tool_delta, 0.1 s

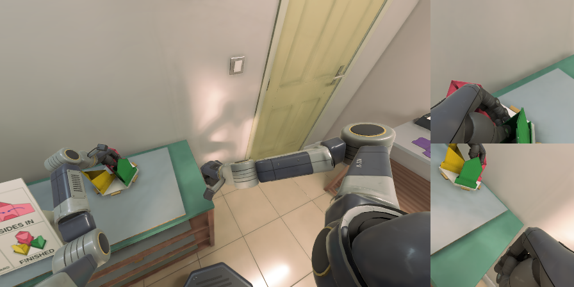R -28 530 318, -11 99 6, -66 -12 74, 0, tips 21 44 81, 17 48 125, 6 44 74, -10 40 66, -22 39 59. L -461 573 442, 32 94 11, 35 -1 -94, 0, tips 15 -41 124, 23 -53 125, 6 -52 125, -10 -43 56, -22 -42 51. Base. Camera 675, 0 70 72, 100 0 0

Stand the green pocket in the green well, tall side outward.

R500500500500500500500t500500500i500500500m500500500r500500501l500500500 L500501500t501485494i499507497m499507496r500501500l501500500 B500500500
